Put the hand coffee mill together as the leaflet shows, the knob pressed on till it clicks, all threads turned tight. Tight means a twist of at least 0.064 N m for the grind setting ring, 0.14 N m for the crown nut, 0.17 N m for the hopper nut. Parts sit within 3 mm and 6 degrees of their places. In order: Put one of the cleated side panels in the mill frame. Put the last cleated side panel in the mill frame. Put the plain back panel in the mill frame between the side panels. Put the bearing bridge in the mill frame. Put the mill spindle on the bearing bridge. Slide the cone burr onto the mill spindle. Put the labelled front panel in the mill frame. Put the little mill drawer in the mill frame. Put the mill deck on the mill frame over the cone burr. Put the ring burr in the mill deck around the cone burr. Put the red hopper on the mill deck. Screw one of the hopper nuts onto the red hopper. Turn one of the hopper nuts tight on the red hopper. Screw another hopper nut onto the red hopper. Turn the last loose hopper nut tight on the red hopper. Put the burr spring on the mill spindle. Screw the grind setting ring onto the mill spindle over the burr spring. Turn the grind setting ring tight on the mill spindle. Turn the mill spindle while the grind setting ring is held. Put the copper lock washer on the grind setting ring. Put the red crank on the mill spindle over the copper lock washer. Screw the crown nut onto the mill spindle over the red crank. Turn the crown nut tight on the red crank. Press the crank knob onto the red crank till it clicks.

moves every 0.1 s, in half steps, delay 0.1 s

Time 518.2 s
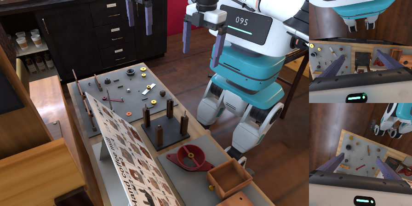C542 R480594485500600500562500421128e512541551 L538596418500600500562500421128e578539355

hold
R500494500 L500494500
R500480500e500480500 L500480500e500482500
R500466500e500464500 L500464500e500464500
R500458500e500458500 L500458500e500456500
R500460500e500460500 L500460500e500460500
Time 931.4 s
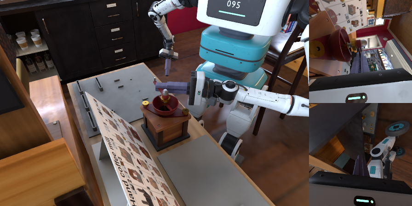C542 R516699544489560421589542519000e501598560 L497619407401501514499400500004e635618373

R553502513508504494500
R569502516510504492500
R577502519512504492500
R580504519512504492500
R583504519512504492500
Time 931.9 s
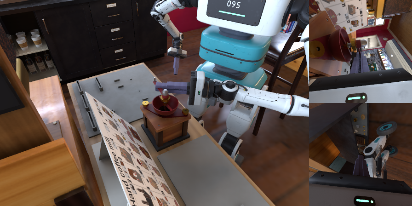C542 R533700548490568427592535519000e504597562 L497619407401501514499400500004e635618373

R582504520512504492500
R582502520512504492500
R582502520512504492500
R580502519514504491500
R580504519514504491500
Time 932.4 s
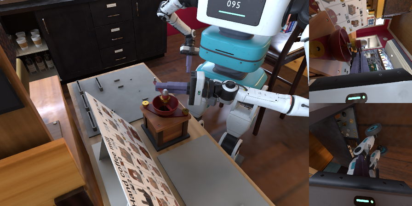C542 R556700553492576436595526519000e513599565 L497619407401501514499400500004e635618373

R582504520512504492500
R580504522514504494500e545514503
R577502519514506494500
R572502516511504494500
R555502514508504494500
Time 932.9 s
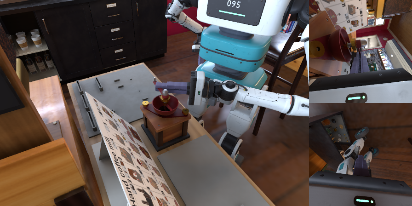C542 R578701559495584446597517517000e525601567 L497619407401501514499400500004e635618373

R534502510506502497500
R517502505
hold
R500500500501500499500
hold
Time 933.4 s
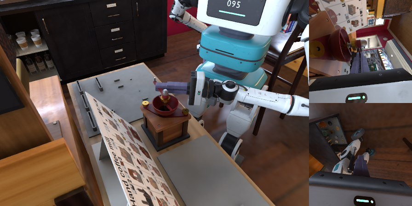C542 R585701560496586449598514516000e531602567 L497619407401501514499400500004e635618373

hold
L500500500500500500520
hold
hold
hold
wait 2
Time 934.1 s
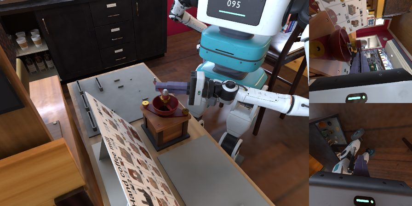C542 R585701560496586449598514516000e531602567 L497619407401501514499400500016e635618373

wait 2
L503500500
L515500498
L528500496
L539500495
L545500495
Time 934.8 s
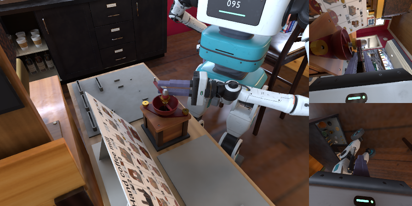C542 R585701560496586449598514516000e531602567 L500619407401501514499400500024e638618373

L539498495
L530498497
L515500498
hold
hold
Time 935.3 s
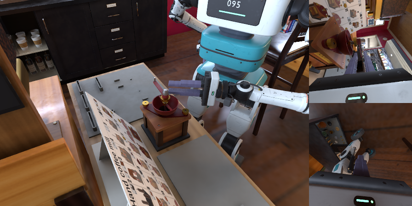C542 R585701560496586449598514516000e531602567 L509619405401501514499400500024e648617374

L500500500
hold
L500500497
L497500494 B498500500
L494500492 B496500500
L493498493 B494500500
L490500491 B492500500
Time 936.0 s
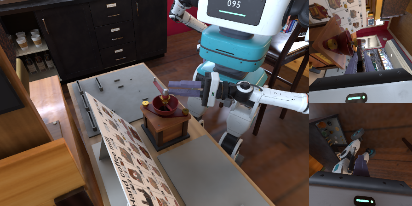C542 R585701561496586449598514516000e531602568 L509619405401501514499400500024e648617375

L489500488 B491500500
L489498485 B490500500
L486500482 B489500500
L485500481 B488500500
L483500480 B487500500
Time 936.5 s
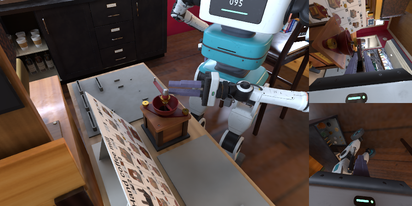C542 R588701565496586449598514516000e534602572 L509619405401501514499400500024e649616377

L483500480 B486500500
L482500478 B485500500
L480500477 B485500500
L482500475 B485500500
L482500475 B484500500
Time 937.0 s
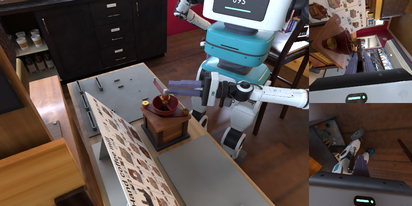C542 R593701571496586449598514516000e539602578 L509619405401501514499400500024e650616382

L479500476 B484500500
L479500476 B484500500
L480500474 B484500500
L482500475 B484500500
L482500478 B485500500
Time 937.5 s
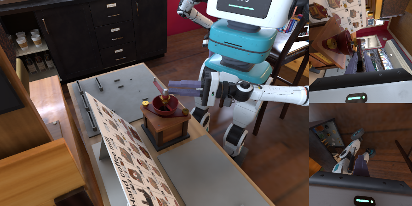C542 R599701578496586449598514516000e545602585 L509619405401501514499400500024e651615387

L483500480 B486500500
L483502480 B487500500
L485500481 B488500500
L488500484 B489500500
L488500484 B490500500
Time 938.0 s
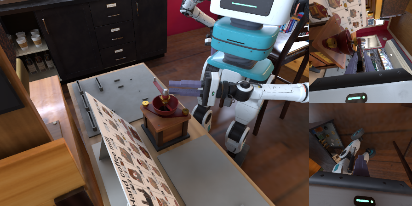C542 R604701584496586449598514516000e550602591 L509619406401501514499400500024e651614392

L488500486 B491500501
L491500489 B493500501
L494500492 B494500500
L495500493 B496500499
L497500494 B498500500
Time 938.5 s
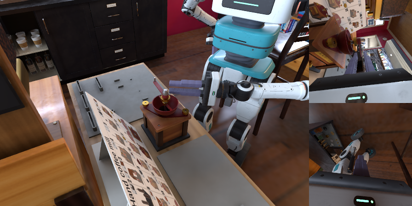C542 R607701588496586449598514516000e553602594 L510619406401501514499400500024e652614396

hold
hold
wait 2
R500502500
R500504500
R500508500e500510500 Le501502493
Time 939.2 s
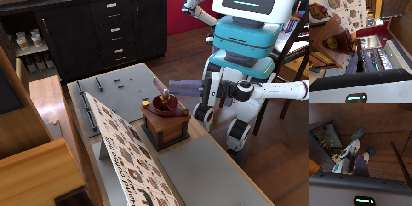C542 R607702588496586449598514516000e553602595 L510619405401501514499400500024e651613396

R500512500e499514501 L500498500
R500514500e499516501 Le499502486
R500516500e500516500 Le499502489
R500520500e500520500 Le499504486
R500524500e500524500 Le499502483
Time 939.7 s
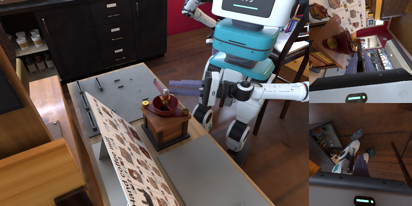C542 R607705588496586449598514516000e553606595 L510619405401501514499400500024e652614393

R500526500e500528500 Le499502480
R500530500e500530500 Le499502480
R500532500e500532500 Le498502479
R500534500e500534500 Le498502479
R500536500e500536500 Le498502479
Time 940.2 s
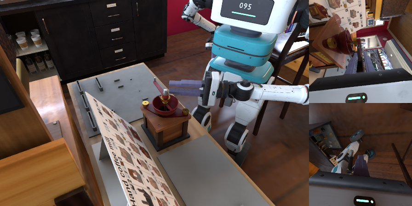C542 R607713588496586449598514516000e553614595 L510619405401501514499400500024e651615388

R500538500e500538500 Le498502479
R500540500e500540500 Le496502480
R500540500e500540500 Le496500480
R500542500e500540500 Le498500482
R500544500e501542499 Le496500483
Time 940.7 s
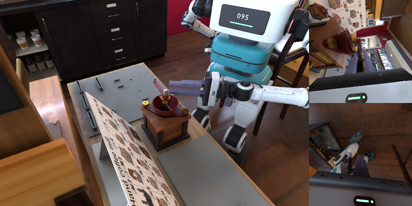C542 R607724588496586449598514516000e553624595 L510619405401501514499400500024e650615383

R500544500e503542500 Le498500485
R500544500e503542500 Le496500486
R501544501e503544500 Le498500487
R500546500e501544499 Le497500489
R500542500e500542500 Le498500490
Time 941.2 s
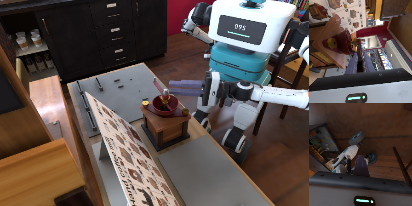C542 R607736588496586449598514516000e554636594 L510618405401501514499400500024e650616379

R500540500e500540500 Le498500490
R500540500e500540500 Le498500493
R500540500e500540500 Le498500493
R500540500e500540500 Le498500496
R500538500e500540500 Le498500496
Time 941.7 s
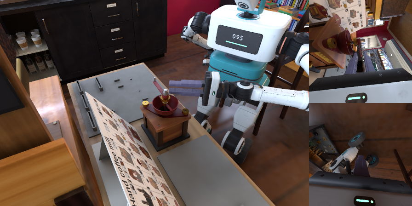C542 R607748588496586449598514516000e554648594 L510619405401501514499400500024e649616376

R500538500e500538500 Le500500497
R500538500e500538500 Le499500499
R500536500e499536501 Le500500500
R500532500e496536502 L500500500e500500500
R500530500e494534503 Le501500501
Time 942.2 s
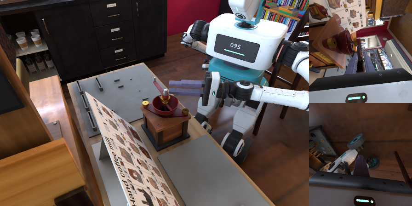C542 R607759588496586449598514516000e554658594 L510618405401501514499400500024e649616376

R500528500e496532502 Le500502503
R500524500e499526501 Le500502503
R500522500e500522500 L500502500e500500503
R500518500e500520500 Le500500503
R500516500e500516500
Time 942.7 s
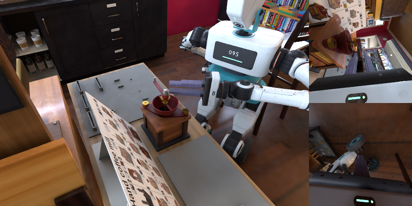C542 R607766588496586449598514516000e553666595 L510619405401501514499400500024e649616376

R500514500e500512500
R500510500e500510500
R500506500
hold
hold
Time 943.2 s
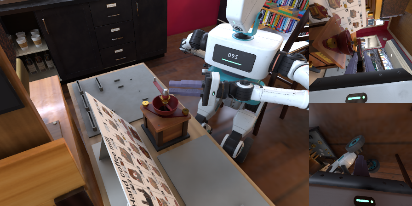C542 R607769588496586449598514516000e553669595 L510619405401501514499400500024e649616377

hold
R484500497501514496537
R470498494502530491500
R464498495502534489500
R464500495502534489500
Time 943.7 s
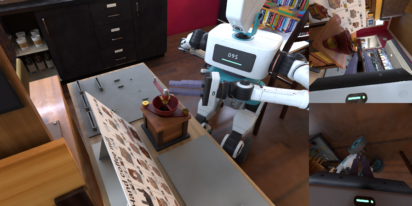C542 R603768587493587451600509502023e551668595 L510619405401501514499400500024e649616377

R463500493501536490500
R463498493500536492500
R463498493498534490500
R464498495498534490500
R466498493500534492500
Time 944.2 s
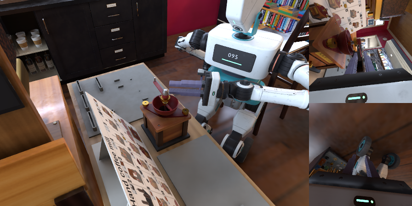C542 R592768585486588455595499469037e544666596 L510619405401501514499400500024e649616377

R464498492500534492500
R463498493497534492500e479496497
R464498495497536492500e480498495
R464498495497536492500
R464498492495534493500
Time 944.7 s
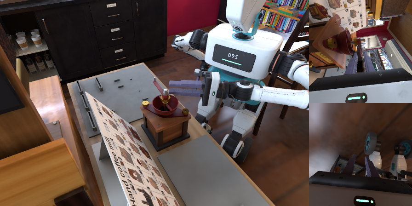C542 R583767584479589460579491439037e538663595 L510619405401501514499400500024e649616377

R464498492495534493500
R464498495497534494500
R464498495495534493500
R464498495494536495500
R464498492494536495500
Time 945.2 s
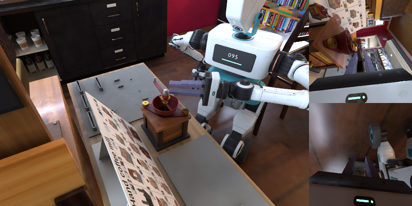C542 R573767582473589465554484417037e533660595 L510619405401501514499400500024e649616377

R464498495494534495500
R466498493493534496500
R466498493493534496500
R464498495493534496500
R464496495493534496500
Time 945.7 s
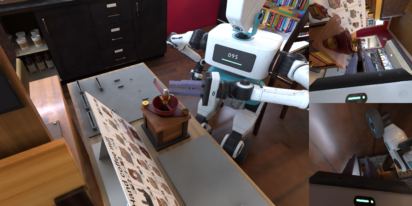C542 R563766580465589470522476405037e530658594 L510619405401501514499400500024e649616377

R464496495491534498500
R466498493490534496500
R464498495490534496500
R463496493490534499500
R466496493490534499500
